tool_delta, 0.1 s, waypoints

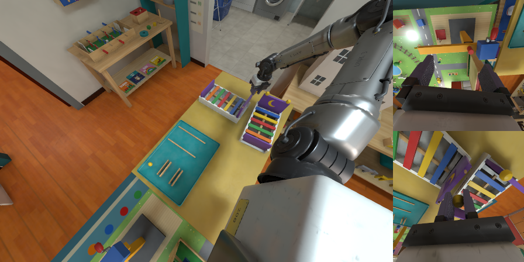R 339 580 533, 0 100 0, 98 0 22, 22. L -368 467 -279, -4 100 9, 76 -2 65, 94. Base. Head -57 64. Camera 795, 0 90 43, 100 0 0

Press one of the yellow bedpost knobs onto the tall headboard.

R510520528500500503479 L500500500 B500500500 E501500
